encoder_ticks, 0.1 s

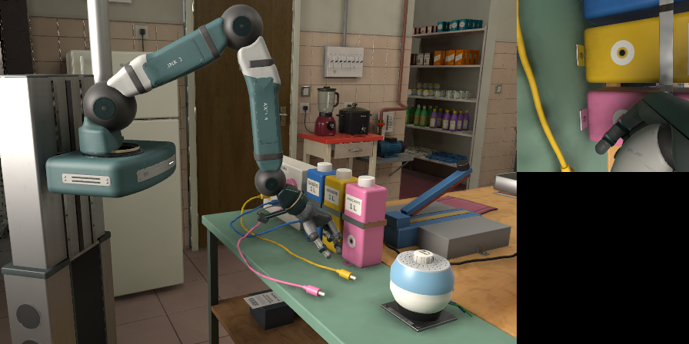R joints -17 53 121 -44 -56, 564 135 56, 51 -36 -78, 52 85 -5, 16, tips 15 25 124, 15 69 125, 7 43 74. Torso joints 787. Base. Camera 605 -914 488, -21 95 -22, 98 22 1
1853,2654,3429,1549,1415,16,15,25,124,15,69,125,7,43,74,787,0,0,2048

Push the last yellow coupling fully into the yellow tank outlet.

1870,2672,3412,1530,1446,16,15,25,124,15,68,125,7,43,74,787,0,0,2048
